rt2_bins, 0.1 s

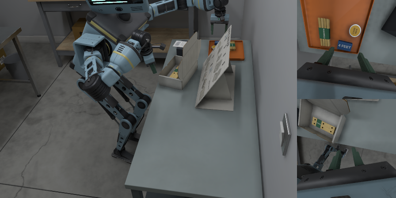R 410 -206 982, 9 26 -96, 57 -80 -17, 33. L 572 428 893, -1 -1 -100, -98 -21 1, 74. Base. Camera 1046 -1347 1832, -40 67 -62, 89 44 -10

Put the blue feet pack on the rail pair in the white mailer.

0 128 128 128 128 128 128 178 128 128 126 128 128 128 83 128 128 128
